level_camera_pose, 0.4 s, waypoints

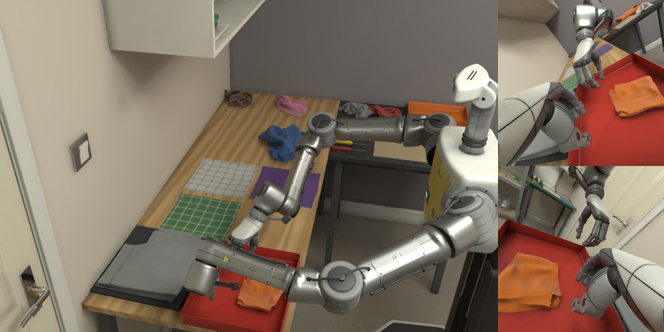R -20 1117 1214, -10 99 -12, -73 -15 -66, 34, tips 14 25 134, 25 75 135, 6 76 135, -12 76 131. L -106 1088 1070, 0 98 18, 2 18 -98, 35, tips 14 -25 134, 25 -76 135, 7 -76 135, -11 -77 131. Base. Camera 1195, 0 53 85, 100 0 0
R495779554490599488427485434034t500500500i500500500m500500500r500500500 L474772517500598518502518402035t500500500i500500500m500500500r500500500 B500500500

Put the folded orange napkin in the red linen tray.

R500783551498600499407497464035 L473772518500598518502518402035t500501501
